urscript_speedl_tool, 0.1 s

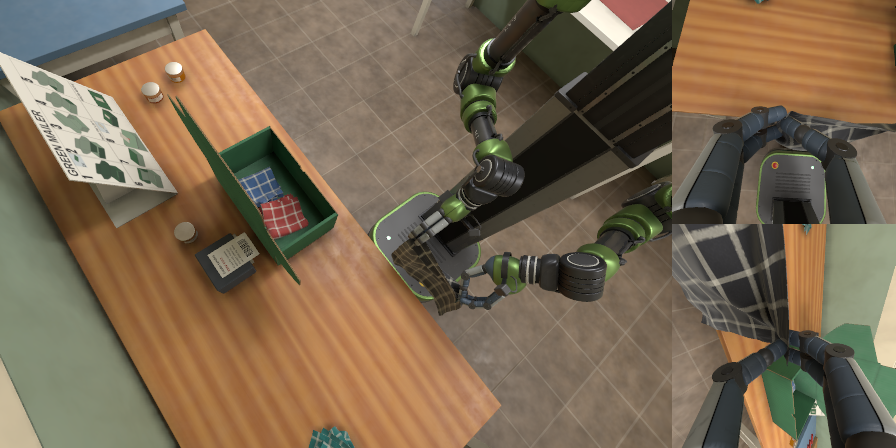R 295 734 224, -66 58 -49, -46 -82 -35, 0, tips 0 -5 144, 12 6 146, -12 7 146. L 404 734 79, -46 82 -34, -60 0 80, 0, tips 0 5 142, 12 -6 145, -12 -7 145. Base. Camera 934, 11 94 32, 99 -12 0

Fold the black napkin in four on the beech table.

speedl(in_tool([0.003, -0.162, 0.113, 0.32, 0.00, 0.01]), a=5) # right
rq_move(255) # right
set_thumb([0.000, 0.000, 0.000]) # right
set_index([0.000, 0.000, 0.000]) # right
set_middle([0.000, 0.000, 0.000]) # right
speedl(in_tool([-0.116, -0.005, 0.153, 0.02, -0.21, 0.01]), a=5) # left
rq_move(255) # left
set_thumb([0.000, 0.000, 0.000]) # left
set_index([0.000, 0.000, 0.000]) # left
set_middle([0.000, 0.000, 0.000]) # left
set_base([0.000, 0.000, 0.00])
